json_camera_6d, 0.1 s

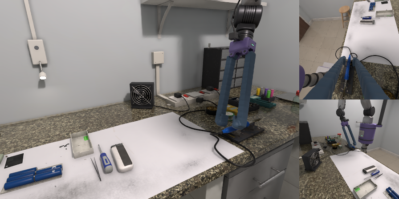R 294 79 635, -20 98 -9, -51 -3 86, 40. Camera 1157, -3 -95 -32
{"arm": {"position": [0.294, 0.079, 0.635], "rotation": [-0.835, -0.220, -0.504, -0.511, -0.027, 0.859], "gripper": 0.040}}

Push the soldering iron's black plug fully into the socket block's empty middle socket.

{"arm": {"position": [0.293, 0.032, 0.645], "rotation": [-0.846, -0.292, -0.446, -0.437, -0.099, 0.894], "gripper": 0.040}}
